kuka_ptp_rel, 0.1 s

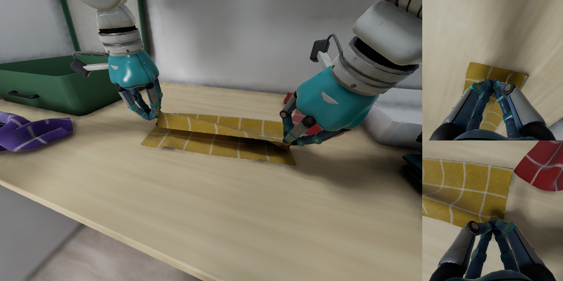R joints 89 51 -98 132 -129 68 65, 398 -136 854, 41 11 -90, -63 -68 -37, 0, tips 0 -5 122, 5 0 123, 0 7 126, -6 0 127. L joints 108 44 -117 103 -82 47 128, 475 153 856, 13 -4 -99, 57 82 5, 0, tips 0 5 125, 4 0 124, 0 -5 122, -8 0 124. Torso joints 402. Base. Head 2 36. Camera 165 3 1009, 81 3 -59, 4 -100 0

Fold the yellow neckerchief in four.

R: PTP_REL {A1 -0.30, A2 -0.16, A3 -0.04, A4 0.63, A5 -0.55, A6 0.52, A7 0.68}
L: PTP_REL {A1 -0.20, A2 0.01, A3 0.14, A4 0.27, A5 0.58, A6 0.38, A7 -0.34}
